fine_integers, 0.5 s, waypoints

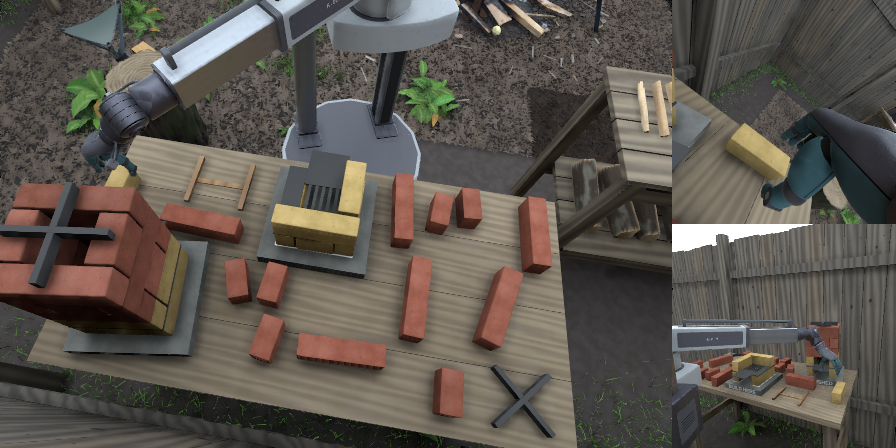R 391 -718 158, 0 2 -100, -35 -94 -2, 68, tips 15 6 122, 21 89 123, 4 89 123, -13 90 119, -28 90 104. Base. Camera 1018 -331 990, -42 12 -90, 19 98 4
39112,-71843,15816,-30756,5567,53,6821,1476,584,12230,2132,8896,12280,389,8912,12288,-1263,9039,11913,-2788,9035,10381,0,0,0

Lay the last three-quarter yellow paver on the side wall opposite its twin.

37839,-76889,10665,-30937,5588,90,6813,1505,599,12215,2127,8917,12292,412,9018,12288,-1267,9021,11914,-2795,9040,10414,-4,-5,1
